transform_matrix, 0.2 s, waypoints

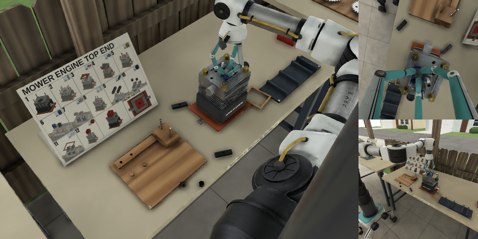R 420 -647 223, 0 0 -100, 95 -33 0, 15, tips 0 -14 198, 13 6 198, -12 8 199. Base. Camera 8 103 1024, 40 -48 -79, -77 -64 0
matrix: 0.326 0.945 -0.001 0.420 0.945 -0.326 -0.003 -0.647 -0.003 0.000 -1.000 0.223; gripper: 0.015; thumb: 0.000 -0.014 0.198; index: 0.013 0.006 0.198; middle: -0.012 0.008 0.199
base: 0.000 0.000 0.000

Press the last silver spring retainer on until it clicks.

matrix: 0.326 0.945 0.000 0.420 0.945 -0.326 -0.004 -0.647 -0.003 0.001 -1.000 0.227; gripper: 0.010; index: 0.013 0.004 0.198
